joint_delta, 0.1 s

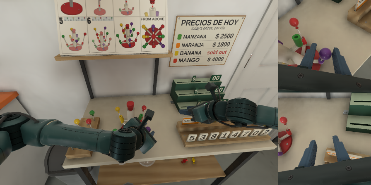R joints 88 79 -101 130 -136 40 50, 474 -246 136, 71 29 -64, 38 -93 0, 37. L joints 73 20 -96 122 -160 75 50, 419 -69 95, 66 -42 -62, -72 -58 -37, 37. Torso joints 373. Base. Head -5 35. Camera 117 -7 498, 81 -7 -58, -8 -100 0

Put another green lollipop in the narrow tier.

L502500506510509517506500 B500500500
